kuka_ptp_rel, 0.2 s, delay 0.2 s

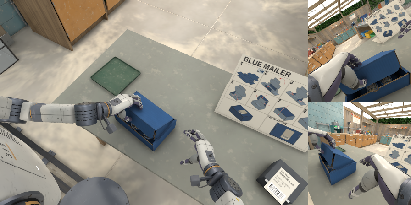R joints 64 64 -109 89 15 29 82, 490 -228 904, -5 64 -77, 81 48 34, 96, tips 15 -12 123, 21 104 125, 4 106 125, -13 106 122, -28 105 102. L joints 10 21 -53 119 -20 -69 64, 461 17 921, 30 -20 -93, -95 -1 -31, 49, tips 15 -15 125, 21 -78 125, 4 -81 125, -12 -81 121, -27 -78 109. Torso joints 806. Base. Camera 227 -311 1656, 38 35 -86, 67 -74 -1

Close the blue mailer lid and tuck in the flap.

R: PTP_REL {A1 -0.02, A2 0.05, A3 0.02, A4 0.07, A5 0.01, A6 -0.02, A7 -0.05}
L: PTP_REL {A1 -1.26, A2 -0.03, A3 -0.36, A4 -0.50, A5 -3.47, A6 1.24, A7 1.63}
L: GRIP(49.5)
L: SET_thumb({thumb_x -0.8, thumb_y 1.5, thumb_z -0.4})
L: SET_index({index_x 0.8, index_y -0.9, index_z 0.0})
L: SET_middle({middle_x -0.9, middle_y -1.5, middle_z 0.0})
L: SET_ring({ring_x 0.0, ring_y -1.4, ring_z 0.0})
